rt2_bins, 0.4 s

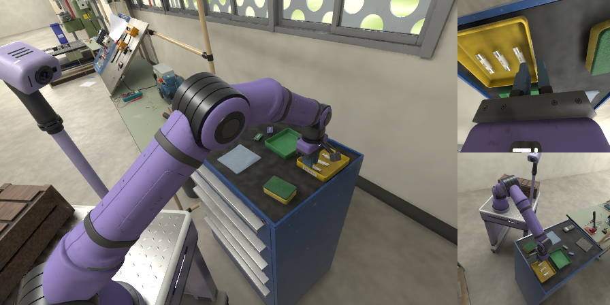R 755 464 61, 0 0 -100, -71 -71 0, 15. Camera 653 -169 652, -21 74 -64, 98 16 -15

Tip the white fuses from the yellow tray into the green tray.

0 128 128 105 128 128 128 214
